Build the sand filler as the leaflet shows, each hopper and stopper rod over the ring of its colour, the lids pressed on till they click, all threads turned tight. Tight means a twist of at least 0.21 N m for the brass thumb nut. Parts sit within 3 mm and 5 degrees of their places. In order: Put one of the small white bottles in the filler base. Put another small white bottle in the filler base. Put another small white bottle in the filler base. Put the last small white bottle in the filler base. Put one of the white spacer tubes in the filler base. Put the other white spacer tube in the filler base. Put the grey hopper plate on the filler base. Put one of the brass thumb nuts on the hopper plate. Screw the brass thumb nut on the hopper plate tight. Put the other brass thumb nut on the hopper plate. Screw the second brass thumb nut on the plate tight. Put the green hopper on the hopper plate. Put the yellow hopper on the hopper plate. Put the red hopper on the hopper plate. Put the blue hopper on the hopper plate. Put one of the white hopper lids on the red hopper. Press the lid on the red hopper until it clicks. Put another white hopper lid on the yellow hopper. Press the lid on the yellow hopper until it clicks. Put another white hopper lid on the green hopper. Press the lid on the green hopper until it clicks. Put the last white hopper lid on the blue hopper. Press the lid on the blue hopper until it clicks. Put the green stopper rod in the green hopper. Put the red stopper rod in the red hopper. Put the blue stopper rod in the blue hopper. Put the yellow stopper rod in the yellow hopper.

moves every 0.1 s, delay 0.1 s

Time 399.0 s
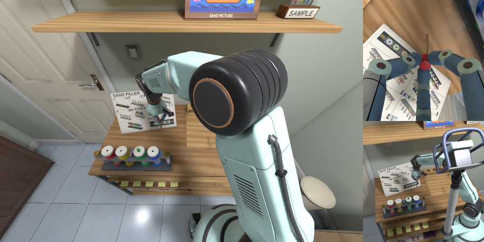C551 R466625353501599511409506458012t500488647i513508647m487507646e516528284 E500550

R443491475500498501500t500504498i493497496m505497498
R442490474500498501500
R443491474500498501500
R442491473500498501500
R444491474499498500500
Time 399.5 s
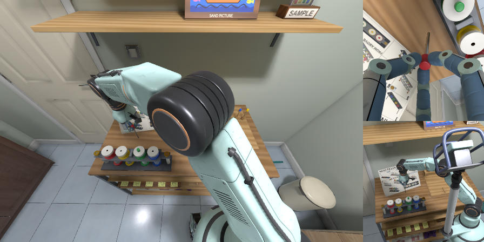C551 R434620339501599511411506454012t500488647i513508646m487507647e501535280 E500550

R444491475499497500500
R445492476500497501500
R452494479500498501500i495496497m506497497
R462496483
R477504490500499501500
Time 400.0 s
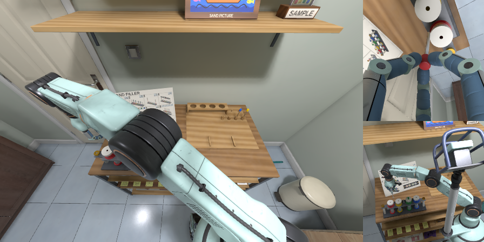C551 R405615326501599511413506451012t500488647i513508646m487507647e481554277 E500550

R489510496
R497507500
hold
hold
R500500500
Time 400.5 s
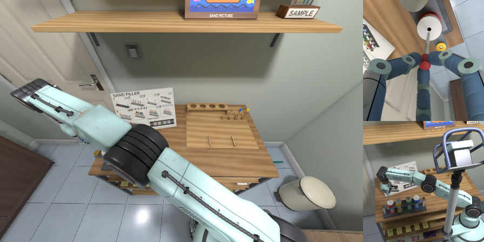C551 R399618323500599511414505450012t500488647i513508646m487507647e476562276 E500550

R500501500
R501505499
R501509499
R501507499
hold
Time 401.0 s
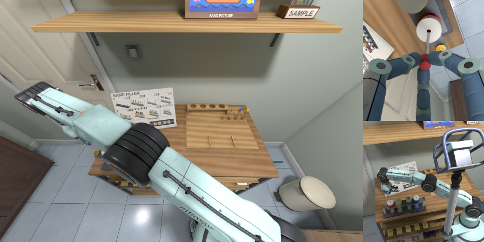C551 R399621322500599510414505450012t500488647i513508646m487507647e477560276 E500550

R500500500
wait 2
R501501500
R501502500
R500504500
R500506500
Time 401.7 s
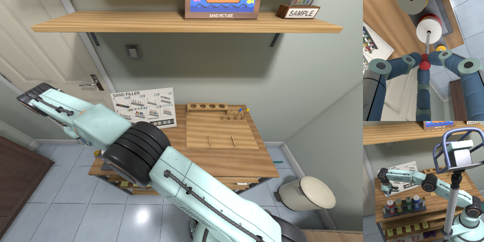C551 R399621322500599511414505450012t500488647i513508646m487507647e477560276 E500550

R500507500
R500505500
R500503500
hold
hold
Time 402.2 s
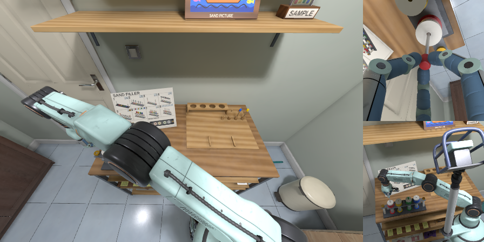C551 R399624322500599511414505450012t500488647i513508646m487507647e477560276 E500550

hold
R500509500
R500518500
R500524501
R500525501500500499500
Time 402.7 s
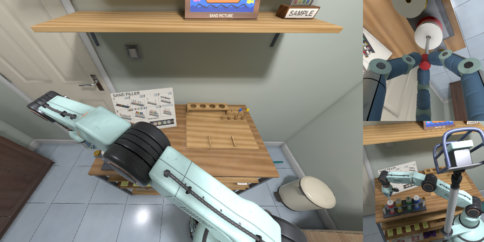C551 R399629322500599510414505450012t500488647i513508646m487507647e477560276 E500550

R500526500
R499525500
R499520500
R500517499
R500515499
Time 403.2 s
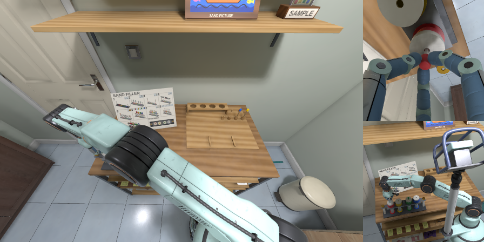C551 R399643322501599510414506450012t500488647i513508646m487507647e475564277 E500550

R500513500
R500508500
hold
hold
Rt500503498i496498498m505498498
Rt500501499i499499499m502499499
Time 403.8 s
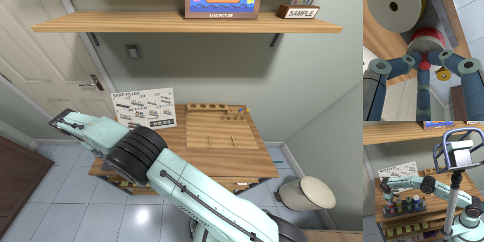C551 R399646322501599510414506450012t500488647i513508646m487507646e475565277 E500550

Rt500499500i501501500m499501500
Rt500497500i503502500m497502500
Rt500495500i504502500m495503500
Rt500492500i505503500m495503500
Rt500494500i502501500m497501500
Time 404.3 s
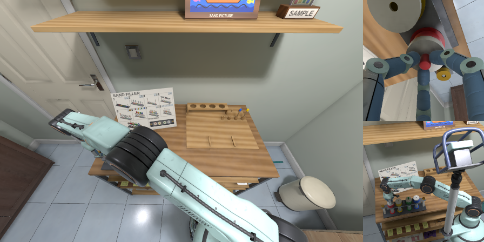C551 R399646322501599510414506450018t500485647i516509646m485509647e475565277 E500550

hold
hold
hold
R500490500
R501480501
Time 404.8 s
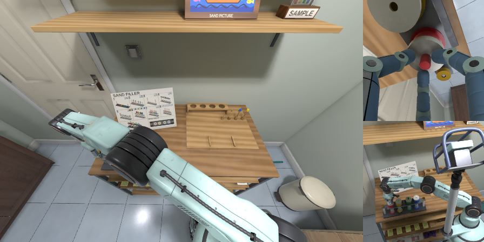C551 R399645322501599510414506450026t500479647i518510646m482510647e475565277 E500550

R507476503
R515478506t500498500i501501501m499501500
R528489511
R541498518501501499500t500499500
R551503522i501500500
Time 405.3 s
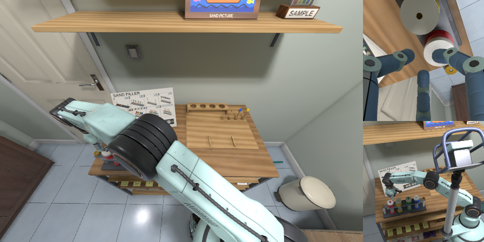C551 R408637326501599511414506450028t500478647i519511647m481511647e481556278 E500550

R558504525
R560505525
R561505526501501499500
R560505526
R558505525501501499500
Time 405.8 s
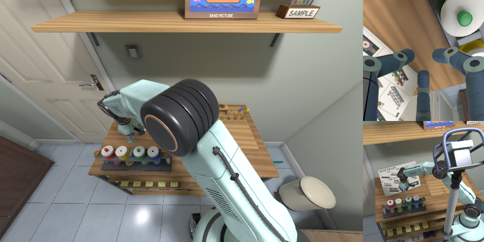C551 R443639341501599512413507451028t500478647i519511647m481511647e501537283 E500550

R560505525
R560504525501501499500
R559505525
R560505525501501499500
R559505525
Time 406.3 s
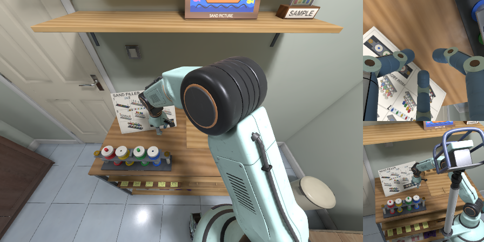C551 R472642353502599513413508452028t500478647i519511647m481511647e514532287 E500550

R559505525501500499500
R560505526501501499500
R559504525501501499500
R560505526
R560505526501501499500
